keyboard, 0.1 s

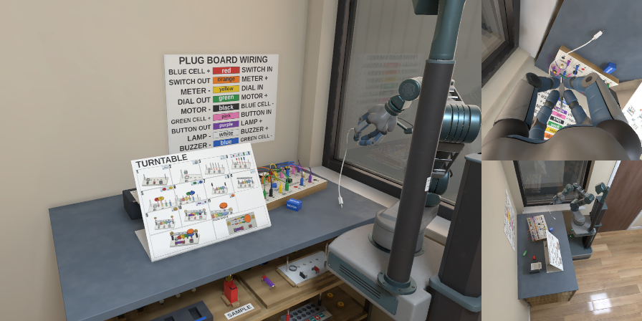R 456 338 1252, -37 77 52, -89 -14 -42, 16, tips 0 -18 158, 18 0 158, 0 17 157, -18 0 157. Base. Camera 610, 1 33 94, 100 -2 0

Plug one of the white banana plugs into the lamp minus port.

> a8 f23 w13 k2 e1 j2 x15
